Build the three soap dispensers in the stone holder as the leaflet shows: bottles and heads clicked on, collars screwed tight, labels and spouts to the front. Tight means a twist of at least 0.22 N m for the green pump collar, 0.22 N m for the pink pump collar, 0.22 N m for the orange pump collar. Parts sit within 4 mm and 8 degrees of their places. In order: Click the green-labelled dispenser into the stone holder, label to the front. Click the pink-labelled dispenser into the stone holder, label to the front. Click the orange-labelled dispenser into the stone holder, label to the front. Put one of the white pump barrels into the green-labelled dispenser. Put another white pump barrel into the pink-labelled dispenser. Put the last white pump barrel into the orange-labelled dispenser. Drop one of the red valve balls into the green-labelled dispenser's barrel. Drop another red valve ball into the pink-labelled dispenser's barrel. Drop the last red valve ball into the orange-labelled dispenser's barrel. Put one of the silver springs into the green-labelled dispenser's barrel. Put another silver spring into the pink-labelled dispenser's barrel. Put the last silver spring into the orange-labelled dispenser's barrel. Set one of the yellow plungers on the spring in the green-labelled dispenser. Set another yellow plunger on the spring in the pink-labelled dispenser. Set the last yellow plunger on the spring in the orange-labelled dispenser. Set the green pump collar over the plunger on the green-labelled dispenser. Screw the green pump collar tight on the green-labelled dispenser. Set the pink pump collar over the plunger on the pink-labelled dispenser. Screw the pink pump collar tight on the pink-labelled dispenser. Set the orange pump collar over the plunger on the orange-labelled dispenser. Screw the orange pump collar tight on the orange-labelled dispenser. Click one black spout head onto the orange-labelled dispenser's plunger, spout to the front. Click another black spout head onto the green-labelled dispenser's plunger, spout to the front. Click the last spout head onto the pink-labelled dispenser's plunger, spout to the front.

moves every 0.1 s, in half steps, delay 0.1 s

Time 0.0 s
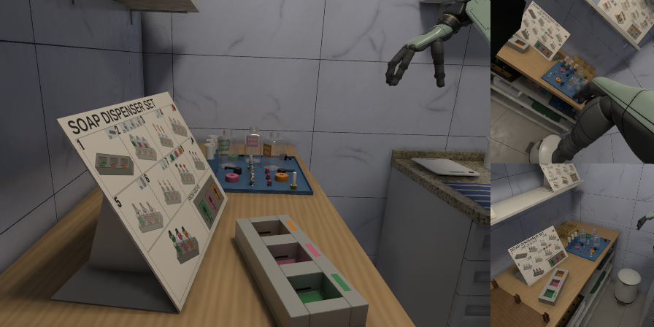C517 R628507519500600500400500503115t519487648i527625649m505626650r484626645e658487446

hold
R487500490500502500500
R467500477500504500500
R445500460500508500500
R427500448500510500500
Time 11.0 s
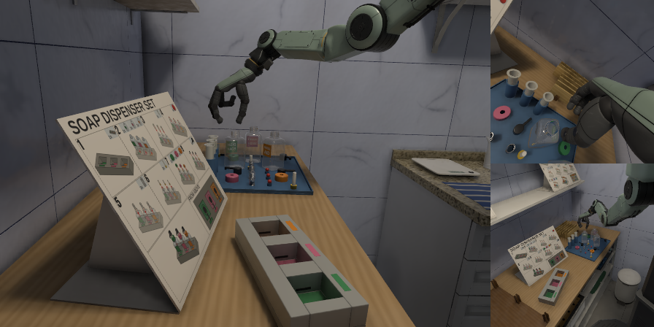C517 R490541532500600500400500500041t519526648i531586650m508587650r486548580e574477470

R520502486500476500500
R513514490497484500500
R504520496497492500500
R501512499
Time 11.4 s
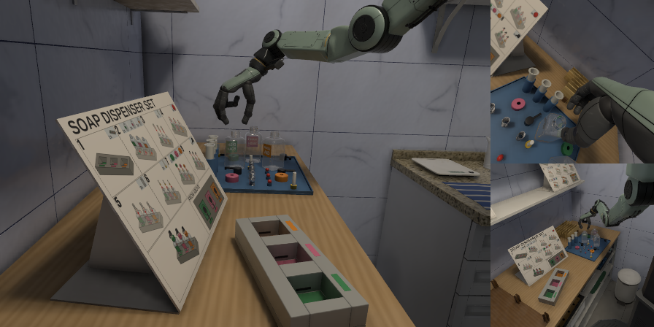C517 R494542529500600500401500483041t519526648i531586650m508587650r486548580e576477472

R500504500
hold
hold
R503514494
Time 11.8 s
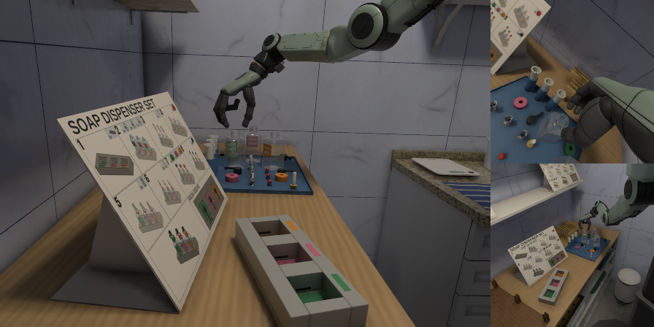C517 R494544529500600499402499482041t519526648i531586650m508587650r486548580e575476472

R505530490t500502500i500499500m500498500
R503534492t500505500i500496500m500495500
R500528497t500509500i500492500m500492500
R500516497t500504500i500494500m500495500
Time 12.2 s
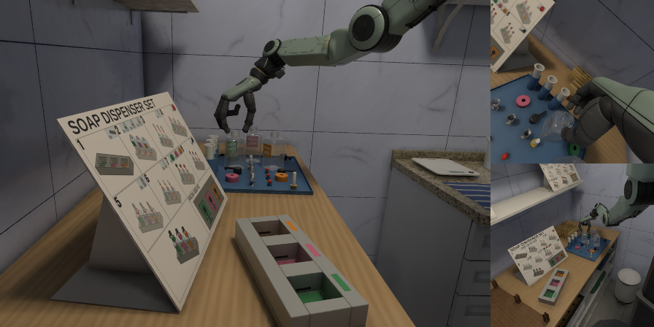C517 R495549528500600499402500482038t519528648i531585650m508585650r486548580e576477472

Rt500503500i500496500m500495500
Rt500503500i500496500m500496500
hold
Rt500501500i499500500m500499499
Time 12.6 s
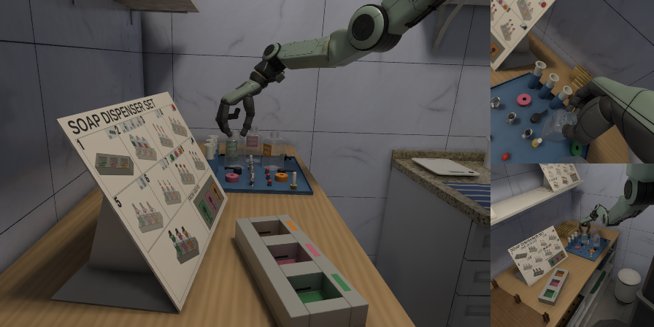C517 R495551527500600500402499482026t519533649i531578650m508578650r486548580e575477472

Rt501505498i499499499m500498498r500500498
Rt501507498m500497498r500500496
Rt501507498i500497499m500496499
Rt500506499r500500496
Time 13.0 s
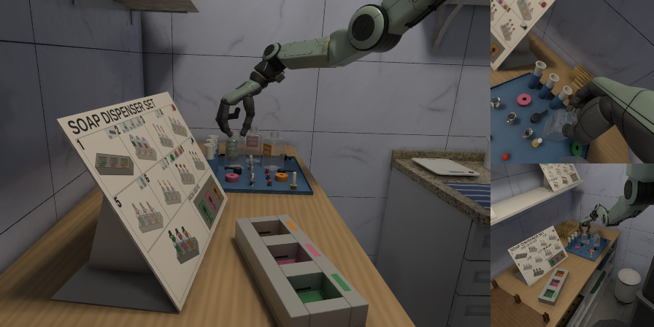C517 R495551527500600499402500482024t520534648i530578649m508578649r486549578e575477472

R500496500500508500500r500500497
R500494500500516500500r500500497
R500496500500524500500r500501497
R500498500500532500500
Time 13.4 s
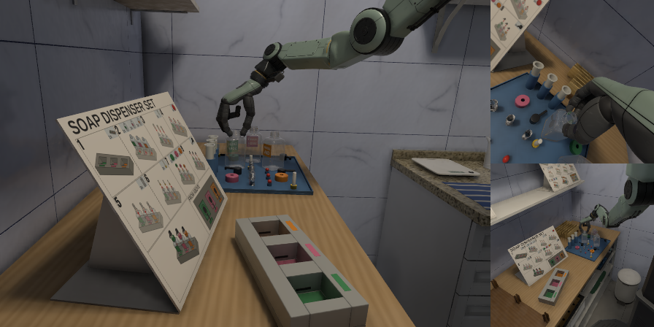C517 R495551527500600499401500488024t520534648i531577649m508577650r486549573e577479470

R500498500501534499500r500501497
R499498499503534500500
R500500500501534501500r500501497
R500502500500534500500
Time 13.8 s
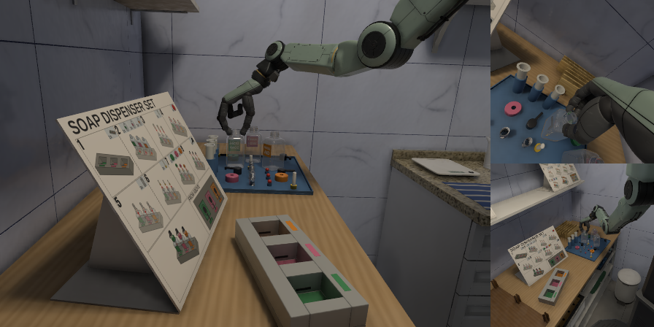C517 R495550527500600500401500513024t520534648i531577649m508577650r486550570e580487462

R500500500500530500500
R499498499500528500500
R500500500501526499500
R500500500501528499500
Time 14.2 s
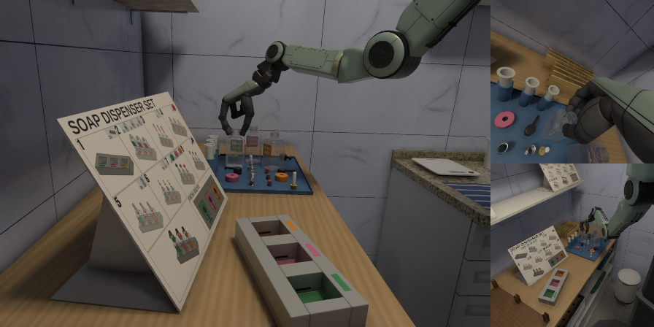C517 R495550527499600500407500536024t520534648i531577649m508577650r486551568e582492457

R501502499500530500500
R500500500500534500500
R500500500500534500500
R499500499500534500500
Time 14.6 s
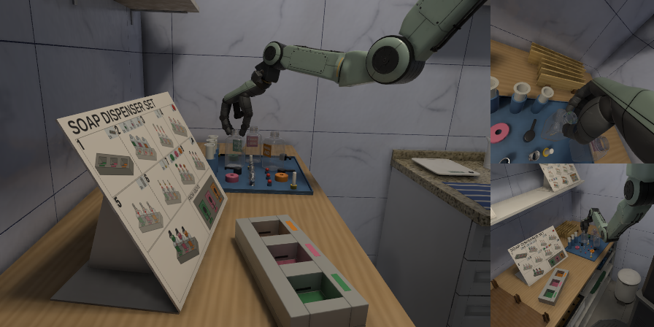C517 R495550528500600500418500557024t520534648i531577649m508577650r486551568e582494452

R500500500501534499500
R499500499501532499500
R499504499500524500500
R500506500500514500500t499505499i500498500m500497499r500501500
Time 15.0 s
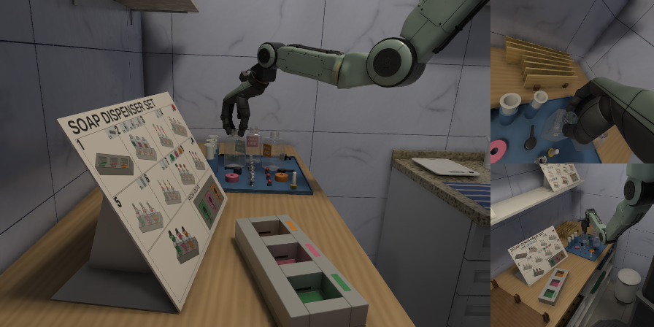C517 R495550527500600500435500576024t520534648i531577649m508577650r486551568e581495449

R500504500501506499500t500502500i500499500m500499500
R500502500t500499500i500501500m500501500r500499500
R500504500500500500500r500499500
Rt500499500i500502500m500501500
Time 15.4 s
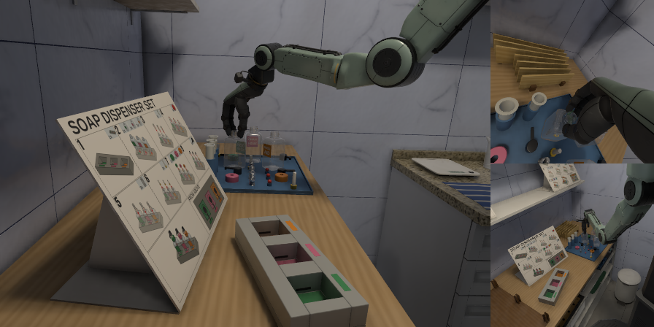C517 R495551527500600501440499580025t519533649i531578650m508578650r486551568e580495448

Rt500499500m500501500
Rt500497500i500503500m500504500
R501502499t500493500i500507500m500510500r500499503
Rm500508500r500499506
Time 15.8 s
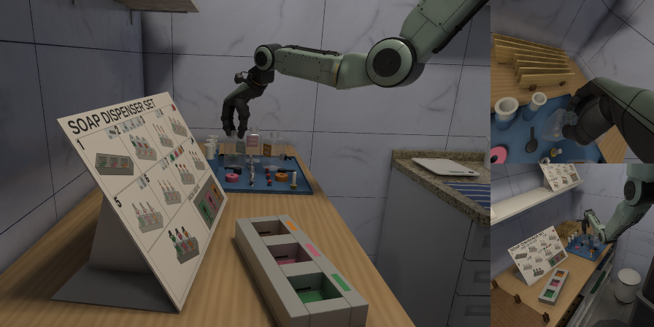C517 R495551528500600500440499580029t519531649i531580650m508580650r486550568e580495448

R500500500t500497500m500504500r500498507
Rt500499500r500499507
R500500500500496500500r500500506
R500498500500486500500r500500504
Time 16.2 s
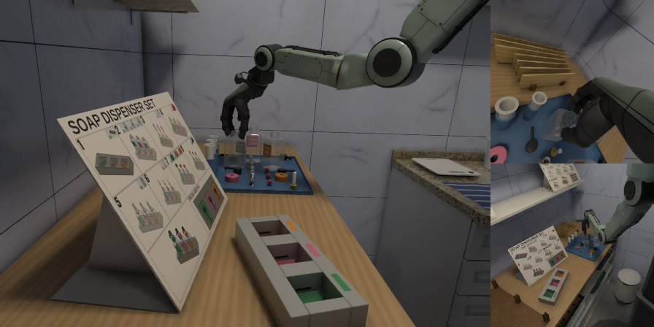C517 R495552527500600501440499580042t519526649i531586650m508587650r486548575e580495448

R500498500500476500500
R500498500500468500500
R500500500500464500500
R501500501499462501500
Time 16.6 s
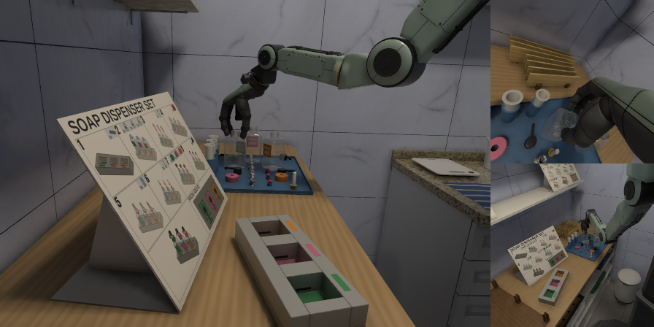C517 R495551527500600501428500569042t519525649i531586650m508587650r486548579e582495450

R500498500499462501500
R500496500500462500500
R500500500500462500500
R501498501500462500500
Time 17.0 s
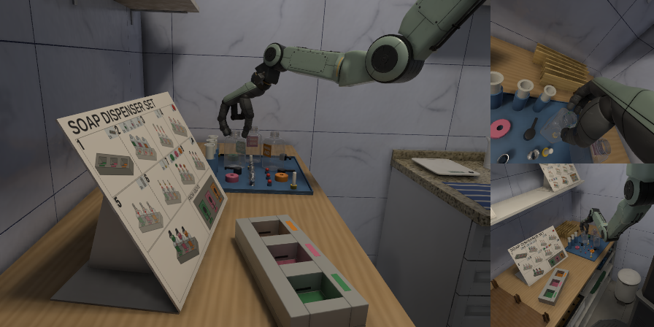C517 R495551527500600501411500545042t519525649i531586650m508587650r486548579e582493454

R500498500499462501500
R500498500499464501500
R501498501500464500500
R500498500500464500500
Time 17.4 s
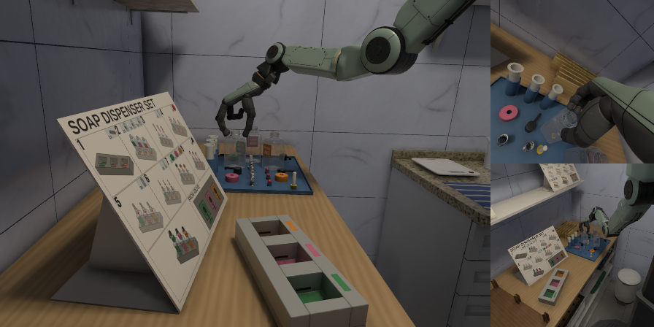C517 R495551527499600500402499518042t519525649i531586650m508587650r486548579e581488461

R500500500500468500500t500503500i500497500m500496500
R500500500500476500500t500507500i500494500m500493500
R500498500499486501500t500510500i500491500m500490500
Rt500504500i500496500m500495500
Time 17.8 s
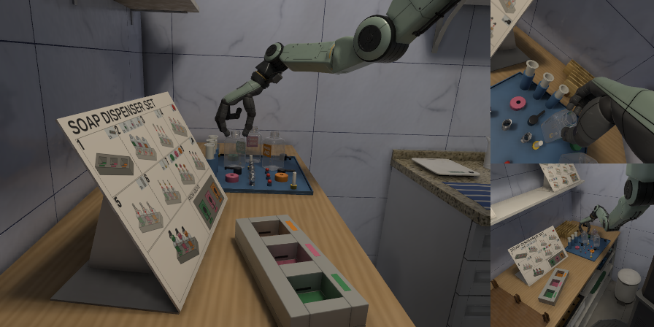C517 R495551528500600501400500494036t519528649i531583650m508583650r486548579e578482467

Rt500503500i500496500m500496500
Rt500501500i499500500m500499500
Rt501505499i499498500m500497499r500500498
Rt501508498i499498499r500500496
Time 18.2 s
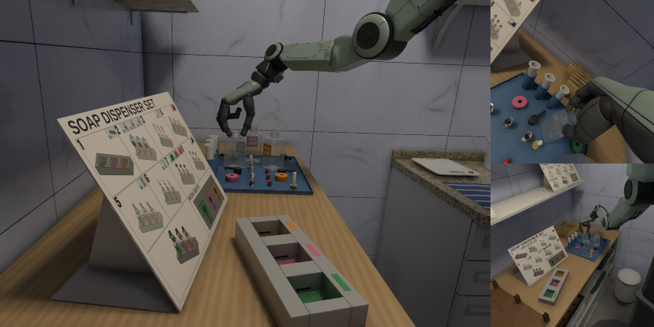C517 R495551528499600500400499492026t519533649i531578650m508578650r486548579e578481468

Rt501507498i500497499
Rt500507498i500496499m500496498r500500496
Rr500500497
R500486497r500501497
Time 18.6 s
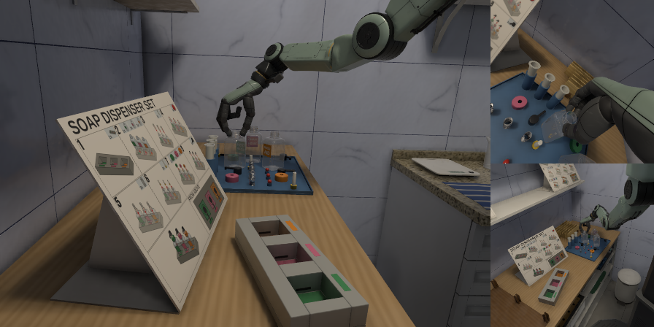C517 R495551528499600500400499492024t520534648i531578650m508577650r486548575e578481468

R500460497500500497500t500507499m499496499r500501497
R502444487
R507444469500504500500r500501497
R510450455501506501500
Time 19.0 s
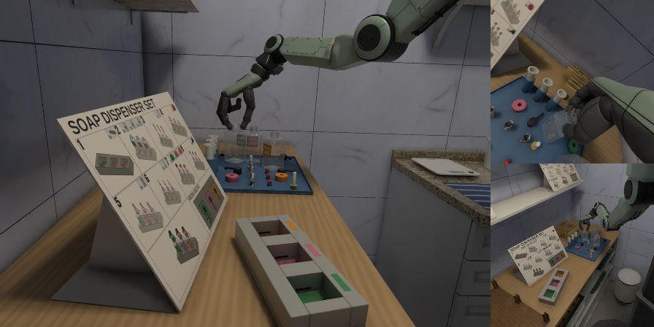C517 R495544527500600500400500492024t519534648i531578650m508577650r486549571e578483466

R513462441500506503500
R515480425499508501500r500501498
R517494413500510500500
R518496403500510500500
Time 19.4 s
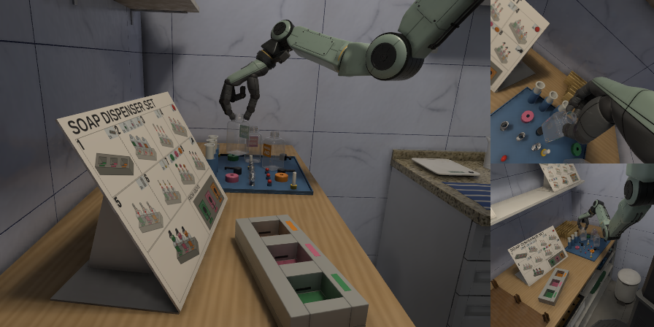C517 R498535514498600501400498498024t519534649i531578650m508577650r486550569e584494455

R521498394499510501500
R521498392499510501500
R521498392499510501500
R521498394500510500500
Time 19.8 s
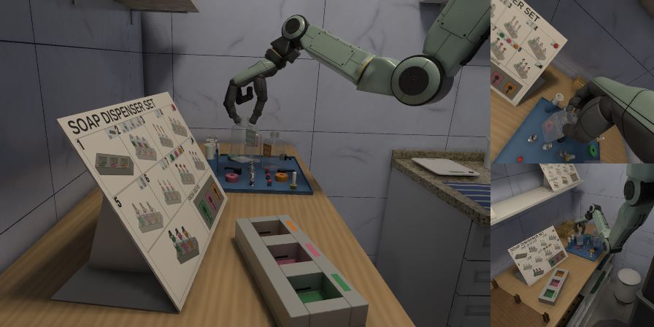C517 R502535492497600502400497506024t519534649i531578650m508577650r486551567e593505438

R521500394500512500500
R521498394499512501500
R521498394499510501500
R521498394500510503500
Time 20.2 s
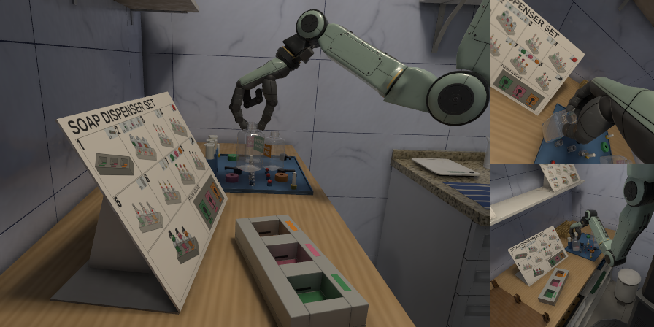C517 R507534468496600503401496515024t519534649i531578650m508577650r486551567e605511422

R521498394500510503500
R520498393499510501500
R521498394499510501500
R521498397499510501500
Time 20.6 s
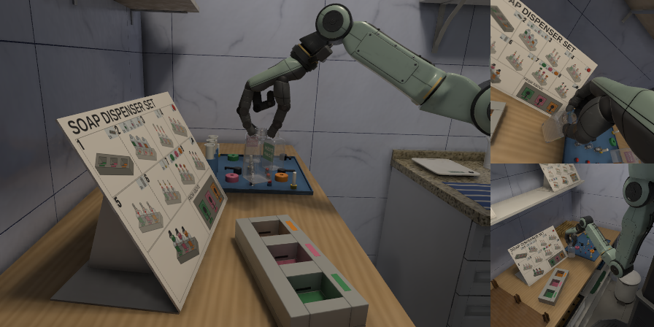C517 R511533445494600504403494523024t519534649i531578650m508577650r486551567e618513412

R520498399499510501500
R518498403499510501500
R520498407499510501500
R518498409499508501500
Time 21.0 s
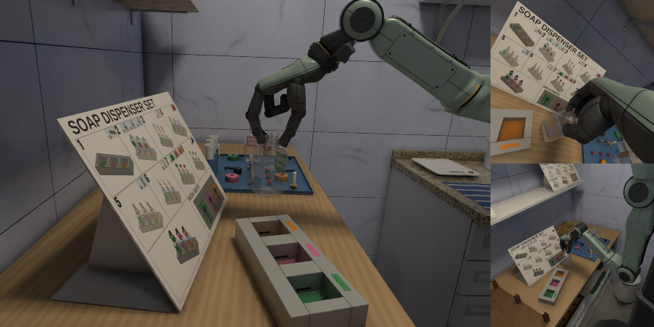C517 R516533423493600505405492531024t519534649i531578650m508577650r486551567e628513409

R517498410499508501500
R518498411499508501500
R517498413499508501500
R517498413499508501500
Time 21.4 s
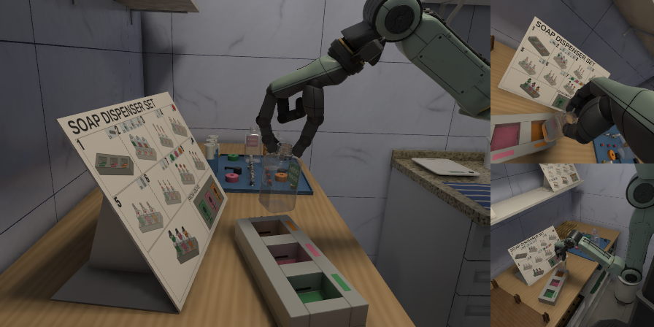C517 R520532403492599505408490537024t519534649i531578650m508577650r486551567e631513411

R518498409499510501500
R520498404499510501500t499507498r500501500
R518498400497510500500
R520498399499510499500
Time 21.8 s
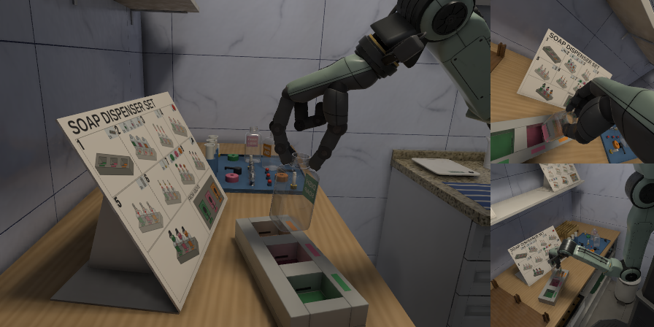C517 R524532383490599506411488544024t519534649i531578650m508577650r486551567e626513411

R520500399500510500500
R520504402499510501500
R513518427
R507534463499502499500
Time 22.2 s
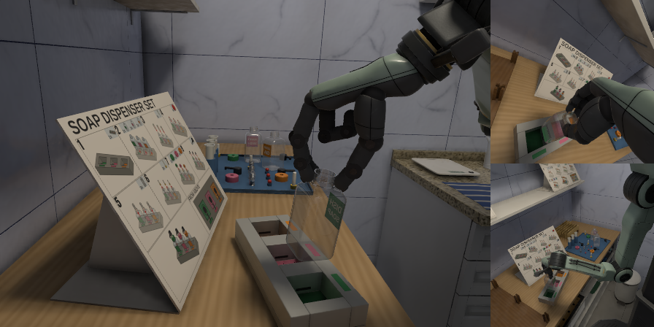C517 R528532361488599507415487552024t518534648i531577650m508577650r486552567e617513403

R502530490
hold
hold
hold
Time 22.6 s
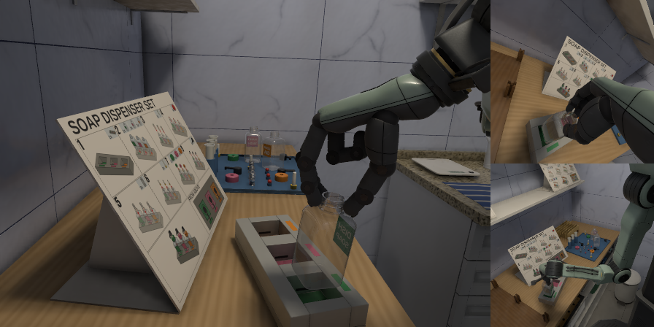C517 R529537356489599507416487552024t518534648i531577650m508577650r486552567e616513401

R499510499499502501500
R497518500
R499518501
R501512501
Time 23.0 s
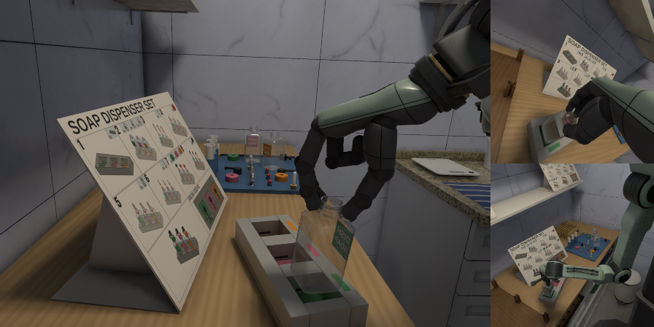C517 R529539356488599506416487553024t518534648i531577650m508577650r486552567e617513402

R506508497
R509504495
R501506499497500497500
R491510505496500493500
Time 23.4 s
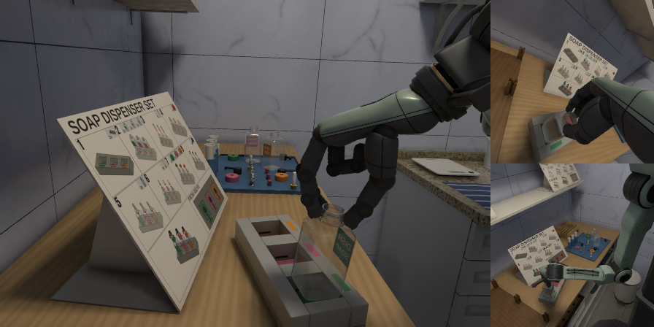C517 R530541355488599506416487553024t518534648i531577650m508577650r486552567e617513402

R481514512493500487500
R476514512491500484500
R483508508495500489500
hold
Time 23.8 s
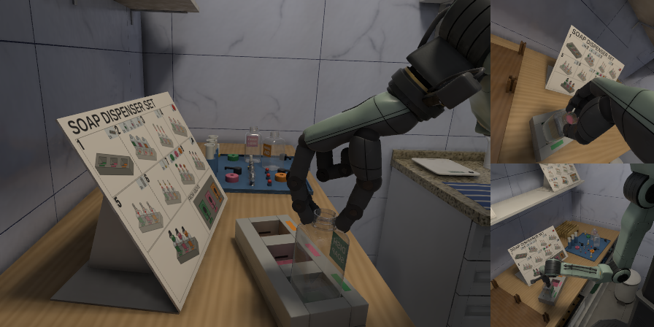C517 R527543357497600501416497554024t518534648i531577650m508577650r486552567e615513401

hold
Rt502507499m501496499
Rt502510498i499495499m500495499
R500510500t503520495i499490498m500491497r500499502
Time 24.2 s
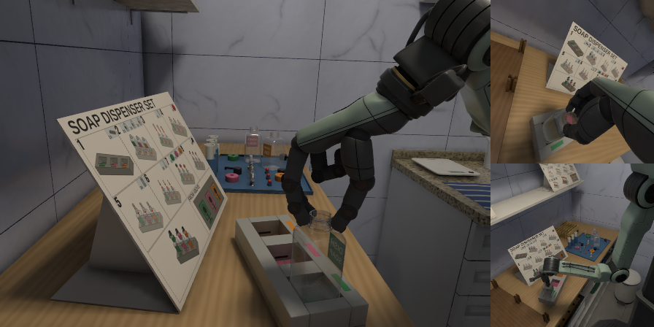C517 R526544357499600501416499554024t518534648i531577650m508577650r486552567e614513401

R500522500t503530489i498485495m499486494
R501526501t503530489i498485495m499485494r500500501
R500524500t503530489i497483494m499484493r500501499
R500520500
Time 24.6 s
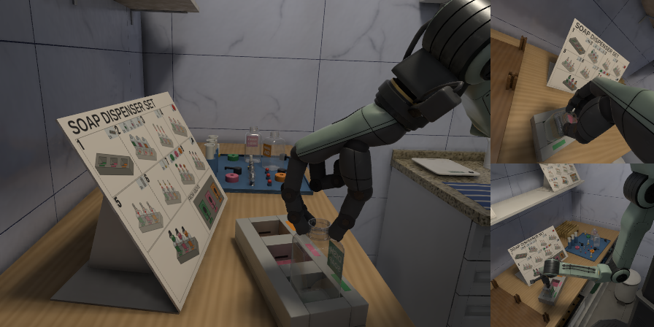C517 R526548358499600501416499554021t519536648i531577650m508577650r486551569e615513402

R500518500
R500522500
R500528500t504531489i498485495r500500499
R500534500
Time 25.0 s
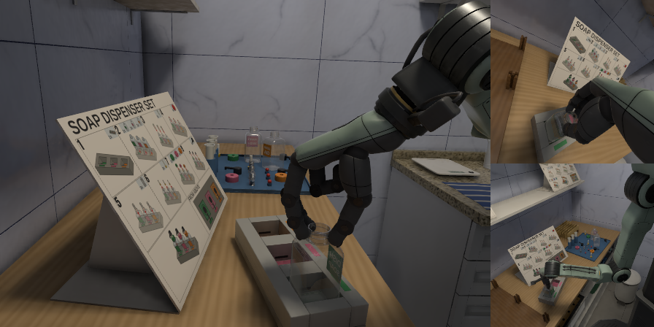C517 R526549357498600500416498554021t519535648i531576649m507576649r486552568e616513402

R501538501500500497500
R501536499
hold
hold
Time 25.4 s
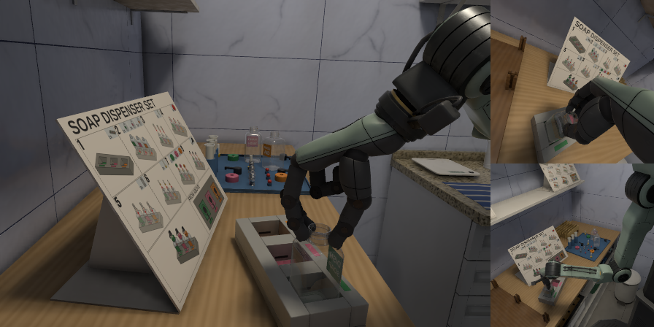C517 R526550358496600500416497554021t518534648i531575649m507575647r486552567e616513402

R501524499t502517496i499493499m500493499
R501514499t500501500i500501500m500500501
R501508499t500499500
R501500499m500501500
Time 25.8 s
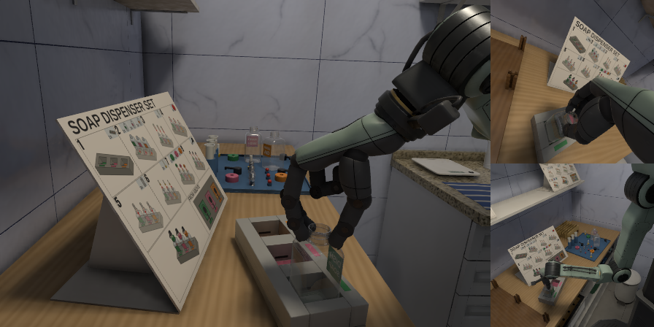C517 R526550358497600501416497554023t518533649i531575649m507575647r486552567e616513402

Rt500500499i500501500m500502500
R501500499t500499500
Rt500495500i500505500m500505500r500500501
Rt501493500i500509500m501510501r500498505
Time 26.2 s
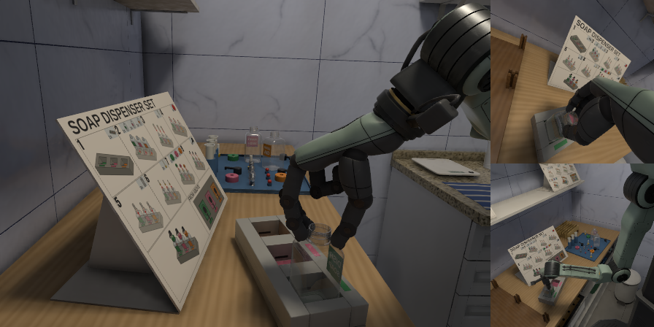C517 R526550358498600500416498554026t518532648i531577649m507577647r486552567e616513402

Ri500510501m501511502r500499506
Ri500505501m501506502r500499506
R500494500m500500501r500499506
R500472500t501500500r500498505
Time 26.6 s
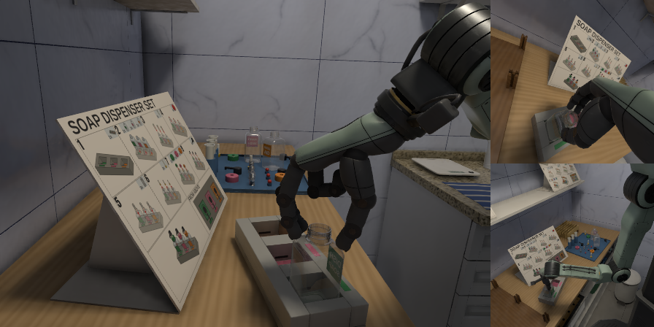C517 R526550357498600500416499554043t519525648i531587650m508588649r486551573e616513402

R500450506r500498504
R496442531500496500500
R494448563500492500500r500500502
R493466589500490500500
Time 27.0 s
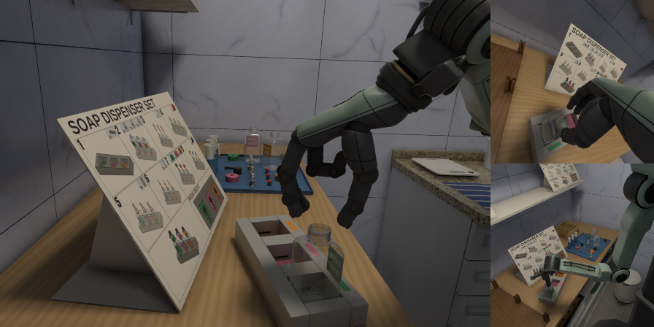C517 R526540360498600500415498553042t520525648i531587650m508586650r486548579e615513402

R491484602501490499500
R490492606501490499500
R491494604500490500500
R492494602501490501500
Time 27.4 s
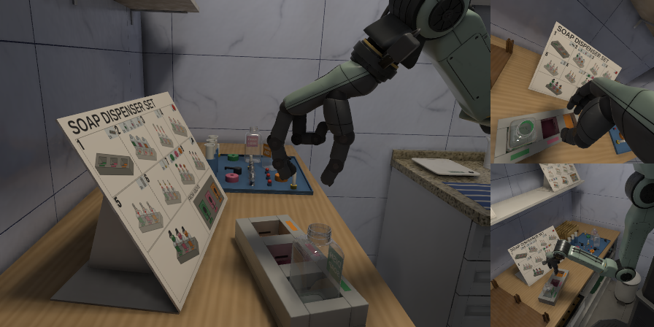C517 R524535381499600500411500546042t520525648i531587650m508586650r486548580e622513409

R490494597501490501500
R490494595501490501500
R492496593501492501500
R493494592501492501500
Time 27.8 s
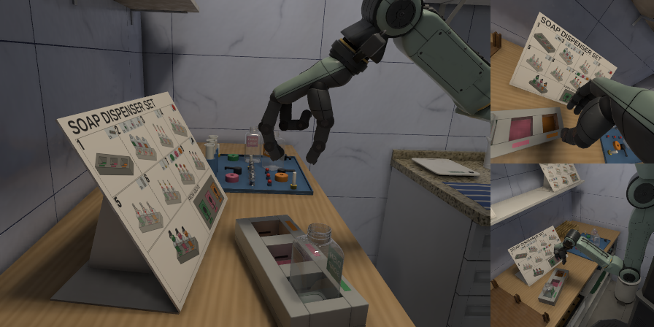C517 R522534403499600499408500538042t520525648i531587650m508586650r486548580e629513410

R492494590503492500500
R490494592503492500500
R492494593501490501500
R492494596501490501500
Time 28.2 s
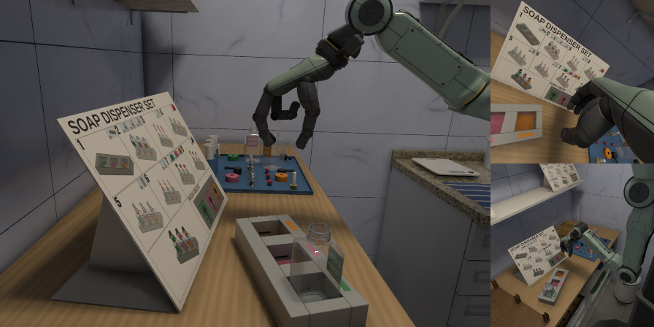C517 R520532423499600500405499532042t520525648i531587650m508586650r486548580e627513409

R493492600503490500500
R491492604501490499500
R490492606501490499500
R490492606501490501500
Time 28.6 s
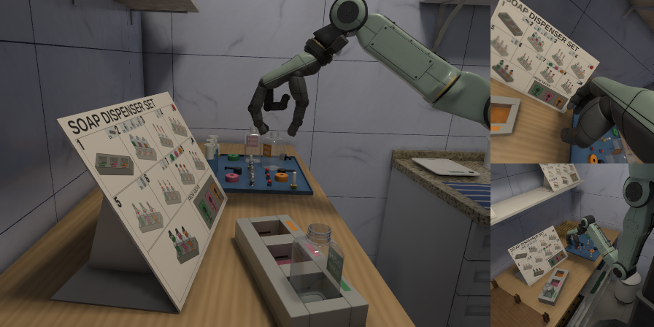C517 R519531445499600500403499524042t520525648i531587650m508586650r486548580e619513411

R491492604501490501500
R491492604501490499500
R490492606501490499500
R490492606503490500500
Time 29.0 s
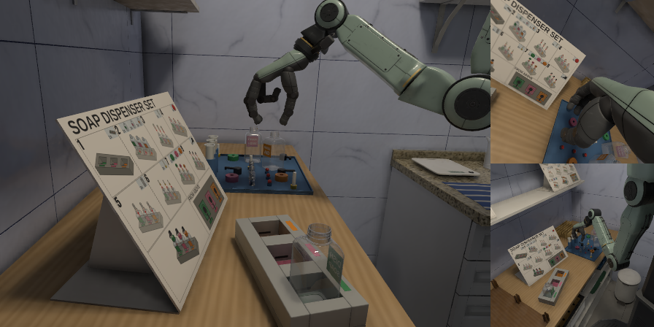C517 R517529468499600500401499516042t520525648i531587650m508586650r486548580e608511422

R491492604501490501500
R491492604500490500500
R491492604501490499500
R490492606503490500500
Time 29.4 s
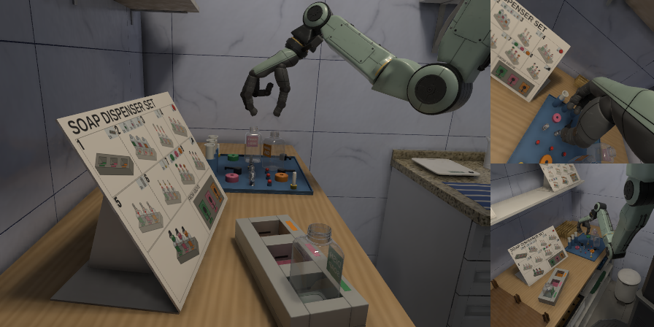C517 R514528492499600499400499508042t520525648i531587650m508586650r486548580e598506437

R490492606501490501500
R491492604500490500500
R491492604501490499500
R490492603503492500500
